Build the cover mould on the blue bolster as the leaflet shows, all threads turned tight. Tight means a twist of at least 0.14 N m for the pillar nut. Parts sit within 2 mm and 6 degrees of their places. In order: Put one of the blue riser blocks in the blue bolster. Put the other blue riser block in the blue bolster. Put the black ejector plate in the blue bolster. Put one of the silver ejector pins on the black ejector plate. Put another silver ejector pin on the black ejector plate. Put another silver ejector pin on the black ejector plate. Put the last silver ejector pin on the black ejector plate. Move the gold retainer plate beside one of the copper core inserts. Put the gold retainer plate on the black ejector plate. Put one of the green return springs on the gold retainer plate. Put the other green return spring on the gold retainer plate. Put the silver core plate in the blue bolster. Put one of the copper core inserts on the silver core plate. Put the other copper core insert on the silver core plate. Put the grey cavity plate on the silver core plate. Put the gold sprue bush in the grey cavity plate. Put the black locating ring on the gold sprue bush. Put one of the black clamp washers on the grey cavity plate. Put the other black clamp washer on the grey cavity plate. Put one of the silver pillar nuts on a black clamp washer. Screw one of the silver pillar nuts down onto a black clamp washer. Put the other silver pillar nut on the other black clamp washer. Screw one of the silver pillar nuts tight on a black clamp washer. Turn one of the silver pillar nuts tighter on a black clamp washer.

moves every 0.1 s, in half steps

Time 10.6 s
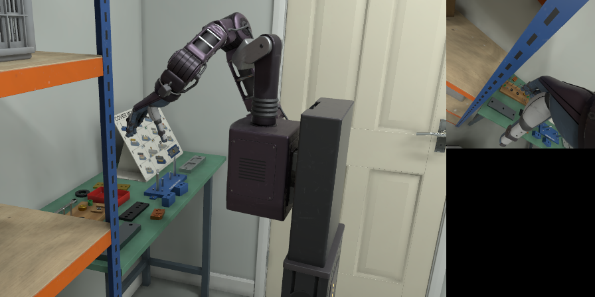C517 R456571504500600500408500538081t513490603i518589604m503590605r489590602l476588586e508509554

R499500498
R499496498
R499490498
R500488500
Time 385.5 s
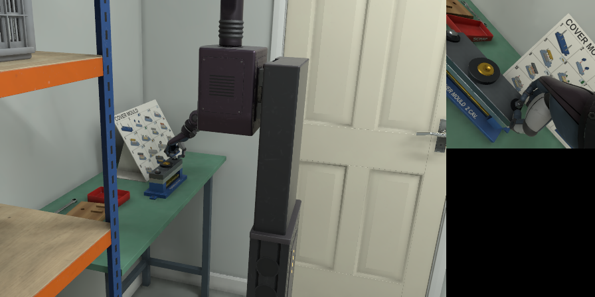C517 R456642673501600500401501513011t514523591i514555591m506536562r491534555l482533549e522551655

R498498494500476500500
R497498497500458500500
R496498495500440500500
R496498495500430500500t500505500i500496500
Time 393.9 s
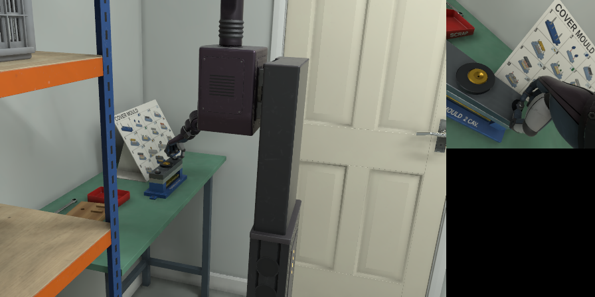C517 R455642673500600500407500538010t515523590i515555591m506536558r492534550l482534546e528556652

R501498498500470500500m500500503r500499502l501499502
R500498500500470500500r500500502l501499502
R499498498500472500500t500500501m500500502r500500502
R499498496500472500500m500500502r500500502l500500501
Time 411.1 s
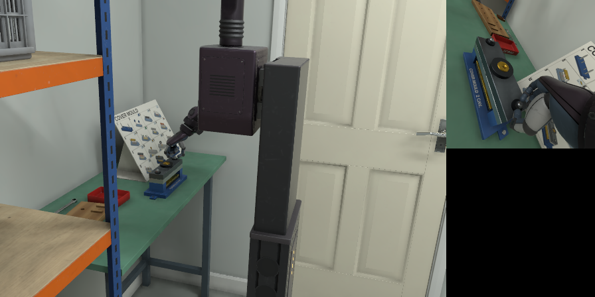C517 R455642673500600500405500470009t514524591i515555592m505536562r492534555l482532550e523564651

R497500497500406500500i500495500
R499498496499436498500i500500499
Rt500501500
Rt500499499i500497499
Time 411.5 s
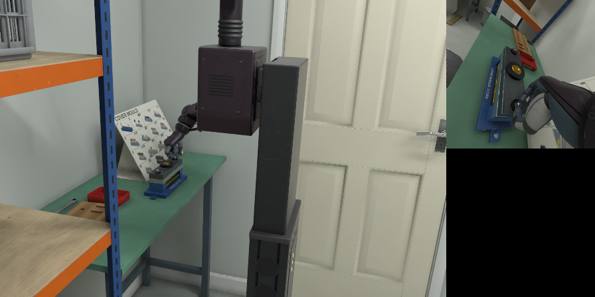C517 R455642673500600500428500431004t514527591i515553591m505536562r492534555l482532550e512570649

Rt501502498i501493498m500500499r500500499l500501499
Rt501505496i502491496m500500497r500500497l501500498
Rt501505497l501501498
R502500499502524499500i501492496m500500497r500500498l501501498
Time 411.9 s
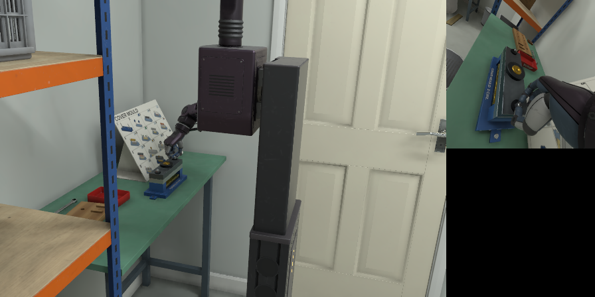C517 R455642673501600500426501432003t515528589i516550591m506536559r492534553l482533547e512570649

R504500499502570501500t500502500i500495498m500500497r500500498l501500498
R506498498501590502500t500503499i501495498r500500498l500500498e577456514
R506498498500580500500t500504498i501494497m500500497r500500498l500500498
R504500499500570500500t501505498i502492496r500500498l500500498
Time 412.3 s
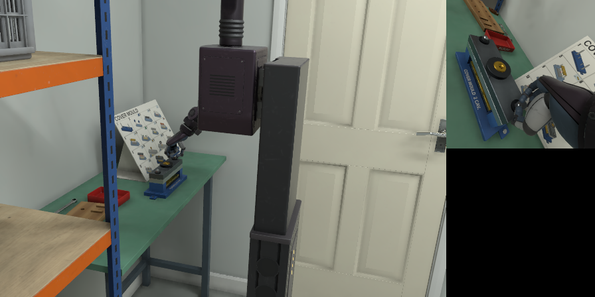C517 R455642673501600501401501485002t515529589i515551592m506537555r492534550l482533545e525563651

R503500497500562500500m500500498r500500498
R503500497501550502500t500504499m500501498r500501498l500501499
R503500497501540502500l500501499
R502500493498532501500
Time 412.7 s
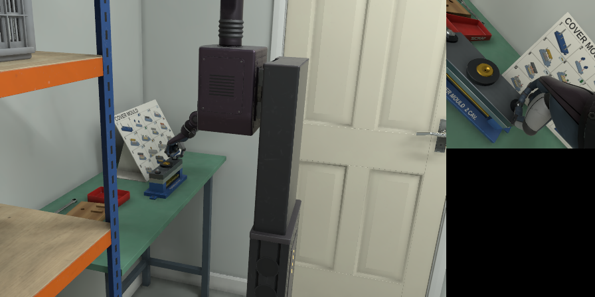C517 R455642673501600501402501520003t515529589i516550592m506537553r492535548l482534544e526555653

R502500493498530501500r499501499l500501499
R502500493500532500500i500492495
R502500493500532500500
R502500493500538500500r500501499
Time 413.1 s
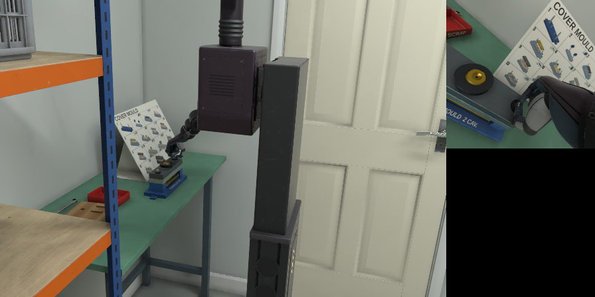C517 R456642673501600500409501542003t515529589i515550592m506537553r491535547l482535543e528556653

R502502493500566500500
R503500495502594501500
R503500495502610501500
R500500494502604501500t500503499i501494497e474580466
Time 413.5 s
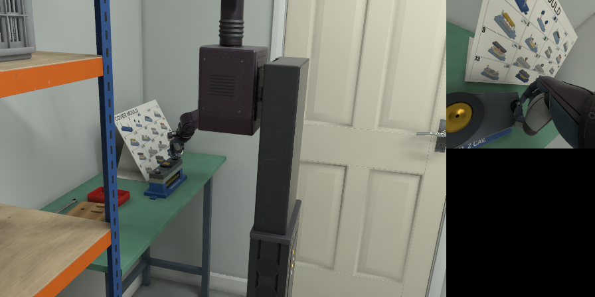C517 R456642673500600500457500591003t515528589i515550591m506537553r492536547l482535543e530569647

R498500494502560499500t500501499i500498499
R499500496500508500500t500499500i500501500
R499500498500452500500t500497500i499504500
R499500498500412500500t500496501i499504500
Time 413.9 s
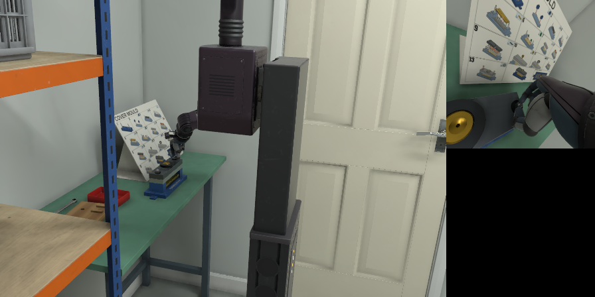C517 R456642673500600500458500591005t514527589i515552591m506537553r492536547l482535543e528571646

R499500498498396499500t500497500
R498500499498396499500t500498500i500502500m500499504r500500501l500499501
R498498499500424500500t500499500i500502500
R498496501501454502500
